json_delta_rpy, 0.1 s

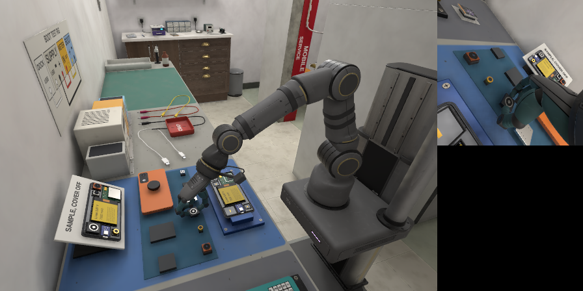R 536 32 10, 0 1 -100, 98 20 0, 13, tips 15 21 90, 15 57 92, 5 36 62. Base. Camera 616 469 503, -27 -80 -54, -95 32 1

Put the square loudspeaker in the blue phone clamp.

{"arm": {"grip": 0.15, "index": {"index_x": -0.3, "index_y": -0.7, "index_z": -1.6}, "middle": {"middle_x": 0.0, "middle_y": 0.3, "middle_z": -2.3}}}
